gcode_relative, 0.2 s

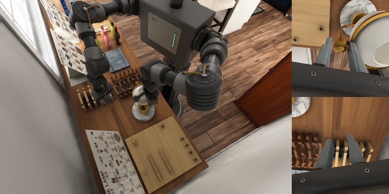R 560 -51 272, 0 0 -100, 100 -3 0, 27. L 406 157 290, 0 0 -100, -46 -89 1, 30. Base. Camera 720 412 1079, -36 -33 -87, -68 74 0

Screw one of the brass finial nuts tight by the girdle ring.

T2 G91 G1 X0.3 Y-0.1 Z-0.7 A0.4 B0.2 C22.7 S30.2
